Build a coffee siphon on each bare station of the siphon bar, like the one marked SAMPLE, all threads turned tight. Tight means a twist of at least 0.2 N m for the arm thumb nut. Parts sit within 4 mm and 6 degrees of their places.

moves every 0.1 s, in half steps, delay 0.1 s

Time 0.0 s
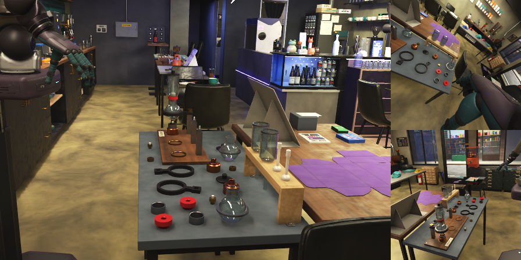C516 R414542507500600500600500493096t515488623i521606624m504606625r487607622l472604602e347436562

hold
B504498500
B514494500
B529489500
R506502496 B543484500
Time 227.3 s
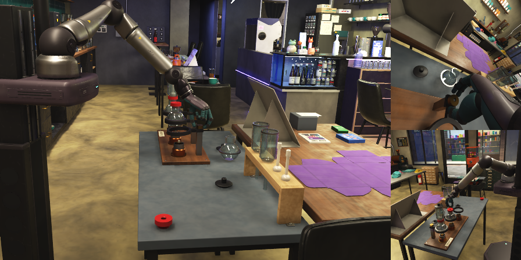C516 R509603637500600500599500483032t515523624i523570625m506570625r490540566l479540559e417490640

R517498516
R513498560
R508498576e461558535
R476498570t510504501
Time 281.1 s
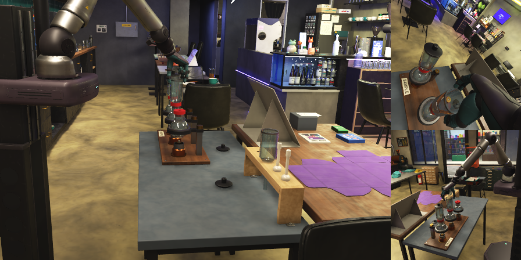C516 R480560678501600500571499571068t515505625i524588625m506588625r490540566l479539559e417450605

R496460498
hold
R498494499
hold
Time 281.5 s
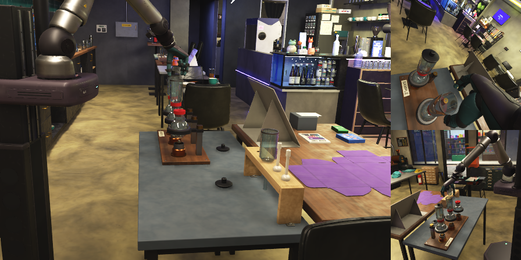C516 R479554679501600500571499571068t515505625i524588625m506588625r490540566l479539559e416448603

hold
hold
Rt500498500i499503501m500495499
Rt500493500i497509501m499478491
Rt500487499i494513499m499460469
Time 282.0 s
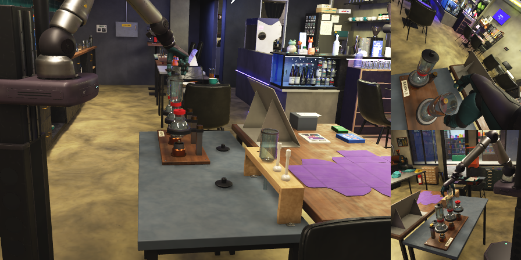C516 R480554679501600500571499571068t515503625i522593626m506579622r490540566l479539559e416448603

Rt500485498i494512497m500466459
Ri495508497m501481463
Ri497504499
Rm500499492
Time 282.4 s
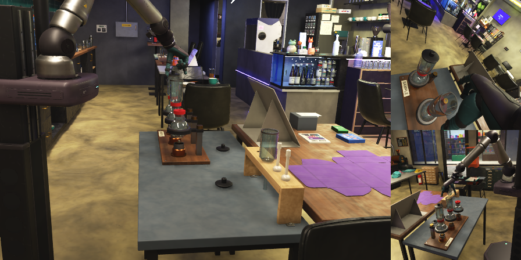C516 R479554679501600500571499571071t515488623i516606623m506544577r490540566l479539559e416448603

Rm500500497
hold
R500498496t500510502i500494502
R507500484t500517502i500489502
R516502468500504500500t500515501i500488501
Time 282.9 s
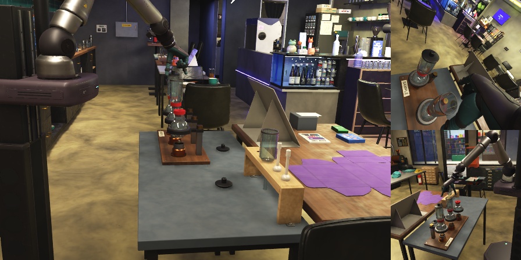C516 R480554679501600500570499571065t515493624i515602625m506544574r490540566l479539559e416448603

R532506442500506500500t500511500i500489500
R544510419500510500500t500510500i500490500
R558514399500514500500t500513500i500489500
R565516387500516500500t500512500i500489500
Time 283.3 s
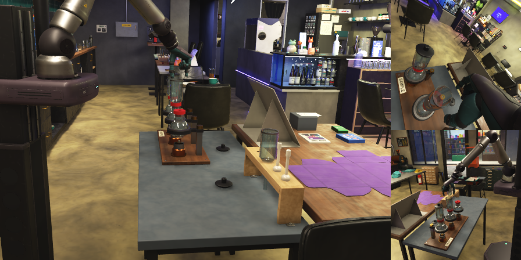C516 R485555669501600500573499568040t515510625i515586626m506544574r490540566l479539559e420447597

R570516380500518500500t500510500i500489500
R572516376500520500500t500508500i500488500
R573516375500520500500t500500499i500497499
R573518375500522500500t500509498i501489498m500500498r500500498l500500499
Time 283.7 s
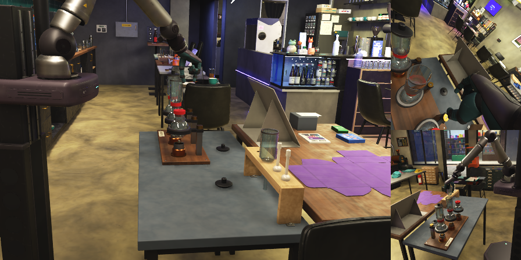C516 R497558650501600500580499560020t515523625i515572626m506544574r490540566l479539559e426447589

R573518375500522500500t500502499i500497499m500499500r501500500l501500500
R572518376500524500500t501509498i501490498m500500499r500500499l500500499
R570516376500524500500t500500501i499500501m500500501r500500501l500500501
R572516376501524498500t500503500i500497500r499500500l500501500
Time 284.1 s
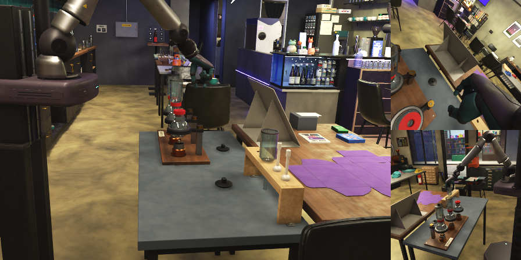C516 R509561629500600500587500549010t516529623i516565624m506543573r490540565l479539559e432448580

R572516376501524498500t499497501i499503501r500500501l500500501
R572518376500524500500t500506499i500494499m500500499r500500499l500500499
R572518376500526500500t499498501i499502501m500500501r500500501l501500500
R572518376500526500500m500500501l501500500
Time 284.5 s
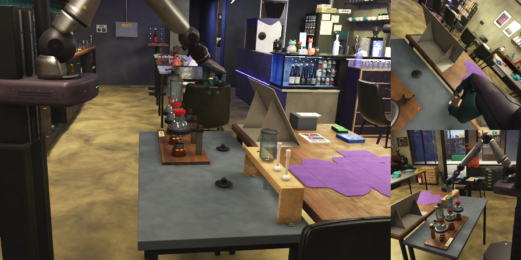C516 R522564609501600500593499537008t515530623i516564625m506543573r490540565l478539559e439451572

R572516376500526500500t500496501r500500501
R570516376500524500500i500501500
R570516376500524500500
R571516374500524500500
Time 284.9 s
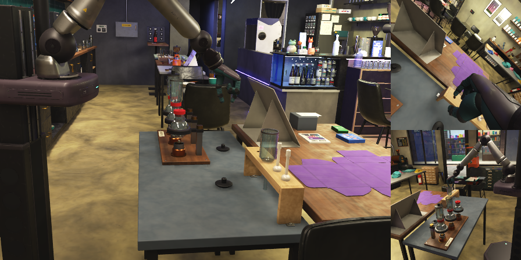C516 R534567589500600500597500523014t515527625i515567626m506543574r490540566l479539559e445456564

R572516376498524499500
R572518376498522499500
R572518376500522500500
R572518376501520498500
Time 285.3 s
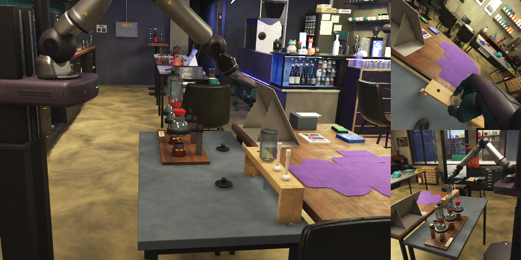C516 R546571568500600500600500510014t515527625i515567625m506543574r490540566l479539559e452463556

R572520376501520498500
R571522378499518497500
R567526381500518500500
R563528390500514500500
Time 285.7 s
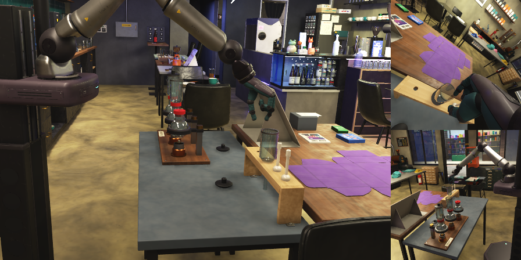C516 R559574548500600500600500499014t515527625i515567625m506543574r490540566l479539559e459474548

R550532411500510500500
R535532435
R521524463
R509514480
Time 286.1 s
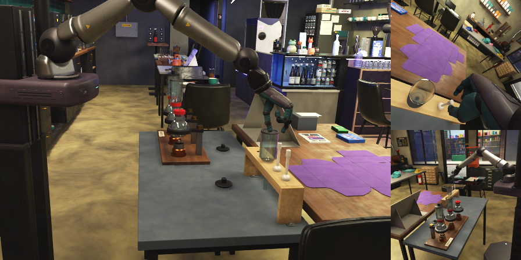C516 R567580534499600500600501493014t515527625i515567625m506543574r490540566l479539559e463484542

hold
hold
R498500499
hold
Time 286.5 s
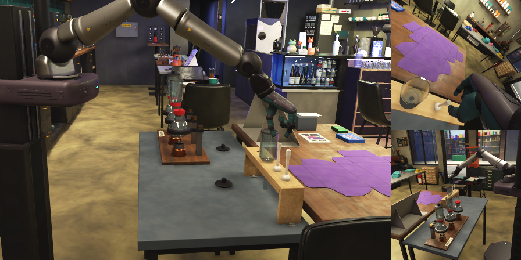C516 R568581532500600500600500493014t515527625i515567625m506543574r490540566l479539559e463486541

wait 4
R497498501
hold
hold
R497516501
R499532502498502499500
R497542501
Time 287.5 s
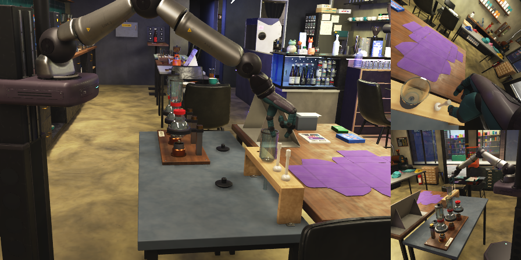C516 R568583532500600500600500493014t515527625i515567625m506543574r490540566l479539559e464487542

R499536502
R497522501
hold
hold
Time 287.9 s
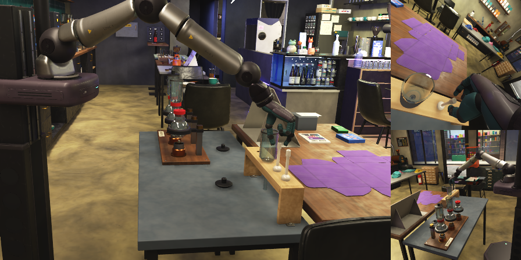C516 R568588532500600499600500492014t515527625i515567625m506543574r490540566l479539559e465490542

Rt500502500i500498500
hold
Ri500499500
Rt500506499i500495499m500500499r500500499
Rt500505500i500495500m500501500r500501500
Rt500504500m500501500r500501500
Rt500503500i501496500m500500501r500500501
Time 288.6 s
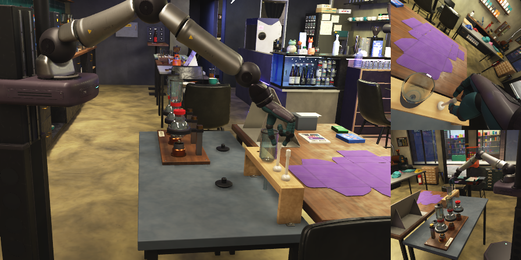C516 R568588533500600499600500492005t515532624i515562625m506544574r490540566l479539559e465490542

Rt500504500i501495500r500499500
Rt500504500i501495500
Rt500503499i500497499m500500499r500500499
Rt501507497i501493497m500500497r500501498l500500498
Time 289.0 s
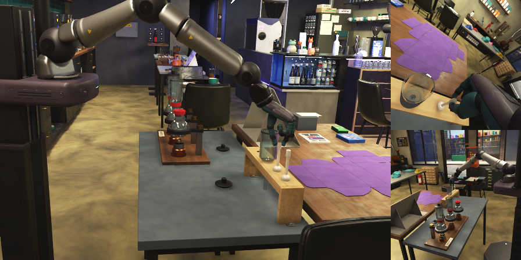C516 R568588533500600499600500492002t515534625i516559626m506544575r490540566l479539559e465489542

Rt501512495i501489495r500500497
Rt501512496i502489496m500500497r500500497l501500497
Rt501512496i502489496m500500497r500500497
Rt501510497i502491497m500500497r500500497l501501498
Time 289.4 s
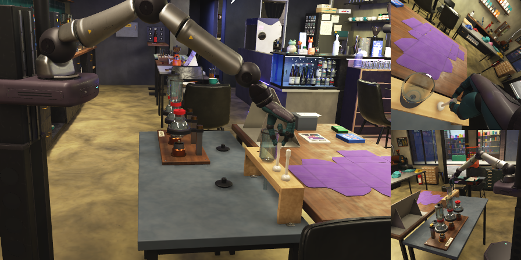C516 R568588533500600499600500492001t515535624i516558625m506544571r490540563l479539557e465490542

Rt500505499i500495499m500500497r500500497l500500498
Rm500500497r500500497l500500498
Rm500500497r500501498l500500498
Rt501506498m500500497l500501499
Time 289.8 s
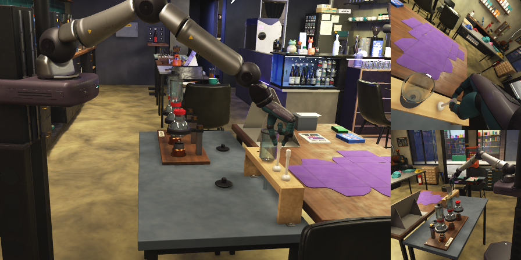C516 R568588533500600499600500492002t515534624i516558625m506544567r490540560l479539554e465490542

R498492499
R498478499r499501499l500501499
R498454499
R496426498
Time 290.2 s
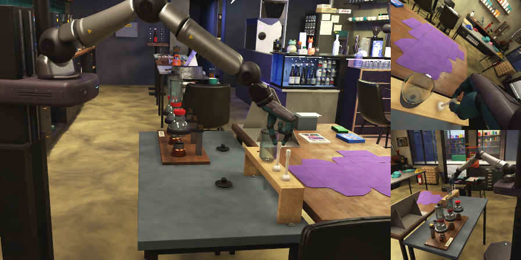C516 R568587532500600499600500492002t515535624i516558625m506544565r490541558l479541553e465488542

R496398498
R496376498500496500500
R493364506502492501500
R487362519502488501500t501507498i501493497r500501499
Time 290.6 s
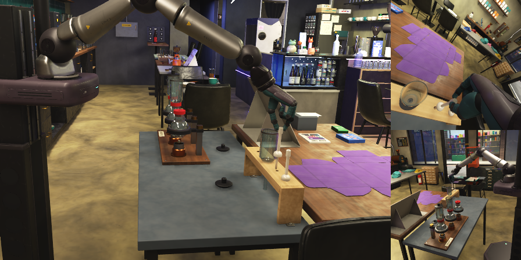C516 R568570532500600499600500493001t515535624i516558626m506544565r490541558l478541552e460478543

R473374541500486500500t501505499i501495498
R456394570500484500500r500501500
R440418596500482500500t501506499
R429438611500480500500
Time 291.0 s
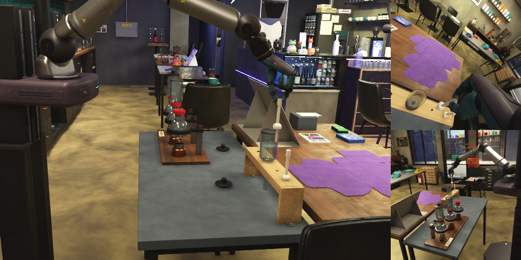C516 R564550540501600499600499501002t516535624i516558625m506544565r490542558l478541552e452465545

R427452616500478500500
R424460618500478500500
R424466619500476500500
R424470619500476500500
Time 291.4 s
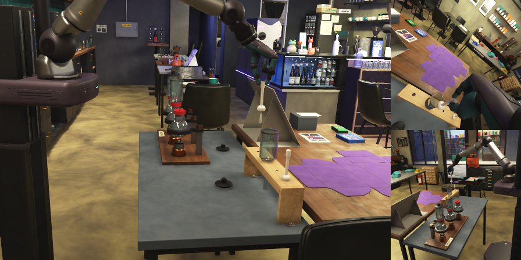C516 R552542559501600499599499513001t516535624i516558625m506544565r490542558l478541552e442454551

R423472621502476501500
R425474622502476501500
R425474622502474501500
R424474619500474500500
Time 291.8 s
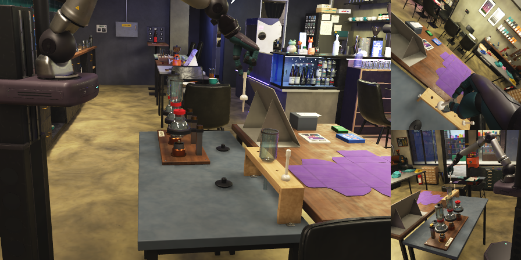C516 R540538579501600500596499527001t516535624i516558625m506544565r490542558l478541552e433448556

R424474619500474500500
R424472619500474500500
R423472621500474500500
R424472619500474500500
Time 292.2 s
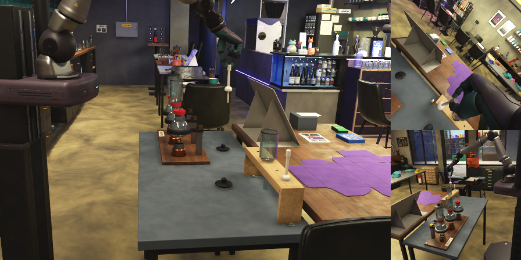C516 R528534600502600500591499541001t516535624i516558625m506544565r490542558l478541552e426443561

R424474619500474500500
R424474619500474500500
R424474619500476500500
R423474621500476500500
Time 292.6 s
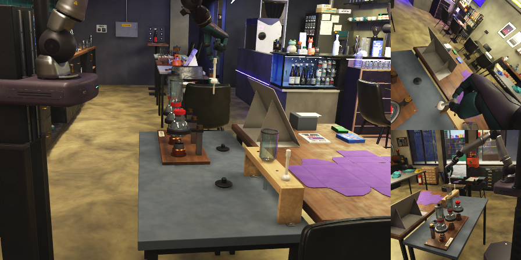C516 R515530620502600499584499554001t516535624i516558625m506544565r490542558l478541552e421441566

R422474619502476501500
R422474619502476501500
R424472619502478501500
R424472619500480500500
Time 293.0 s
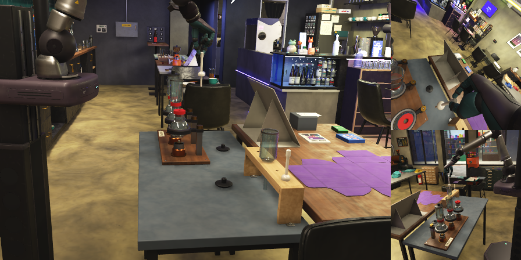C516 R503526640501600500576499565001t516535624i516558625m506544565r490542558l478541552e418440571

R424474619500480500500
R424476619500482500500
R424480618500482500500
R425484616501484498500
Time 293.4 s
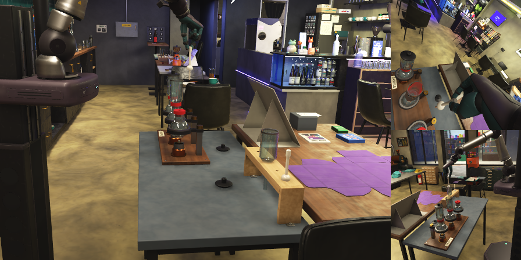C516 R491522661501600500568499573001t516535624i516558625m506544565r490542558l478541552e417440577

R434494600501488498500
R449506576
R466510548502496501500
R481510524
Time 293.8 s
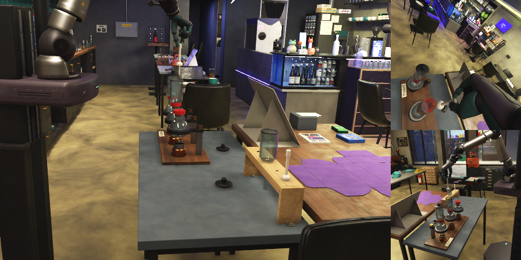C516 R481521677502600500563499577001t516535624i516558625m506544565r490542558l478541552e418442584

R489504510
R495500502
hold
hold
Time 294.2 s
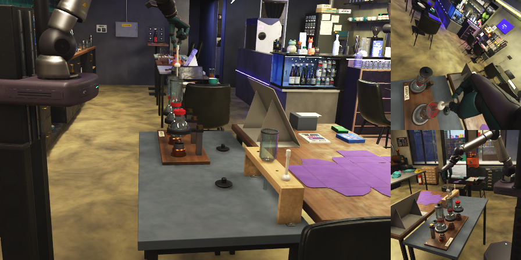C516 R479522680501600500563499578001t516535624i516558625m506544565r490542558l478541552e418442585

hold
hold
hold
hold
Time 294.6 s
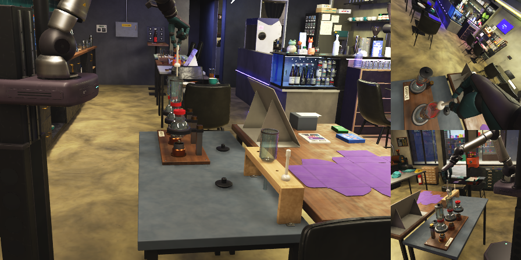C516 R479522680501600500563499578001t516535624i516558625m506544565r490542558l478541552e418442585

R497498497
R498498495
hold
hold
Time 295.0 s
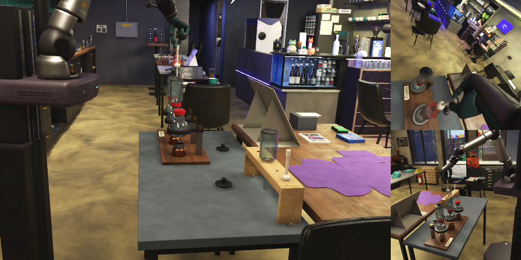C516 R479523679501600500563499578001t516535624i516558625m506544565r490542558l478541552e418442585

R496498498498500499500
hold
R496498498
R497502497
